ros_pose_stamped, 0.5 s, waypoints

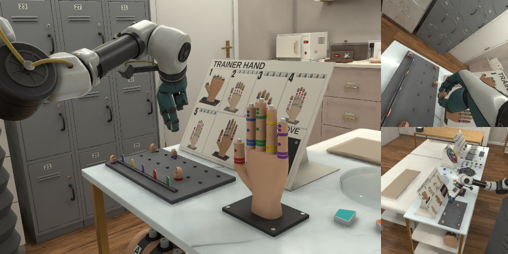R 466 -313 124, 16 -10 -98, 58 82 1, 10, tips 15 35 124, 24 59 125, 6 60 125, -10 43 56, -22 42 51. Base. Camera -189 -884 331, 76 60 -24, 61 -79 -5
pose: {position: {x: 0.4662, y: -0.3125, z: 0.1245}, orientation: {x: 0.302, y: 0.949, z: -0.022, w: 0.093}}
gripper: {position: 0.0096}
thumb: {thumb_x: 0.0147, thumb_y: 0.0348, thumb_z: 0.1244}
index: {index_x: 0.0240, index_y: 0.0591, index_z: 0.1255}
middle: {middle_x: 0.0063, middle_y: 0.0597, middle_z: 0.1250}
ring: {ring_x: -0.0103, ring_y: 0.0429, ring_z: 0.0558}
little: {little_x: -0.0219, little_y: 0.0415, little_z: 0.0512}
base: {forward: 0.0000, left: 0.0000, turn_left: 0.000}

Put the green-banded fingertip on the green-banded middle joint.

pose: {position: {x: 0.4425, y: -0.3838, z: 0.1623}, orientation: {x: 0.609, y: 0.788, z: -0.044, w: 0.079}}
gripper: {position: 0.0000}
thumb: {thumb_x: 0.0166, thumb_y: 0.0497, thumb_z: 0.1196}
index: {index_x: 0.0225, index_y: 0.0516, index_z: 0.1229}
middle: {middle_x: 0.0059, middle_y: 0.0533, middle_z: 0.1221}
ring: {ring_x: -0.0105, ring_y: 0.0432, ring_z: 0.0556}
little: {little_x: -0.0213, little_y: 0.0409, little_z: 0.0519}
base: {forward: 0.0000, left: 0.0002, turn_left: 0.000}
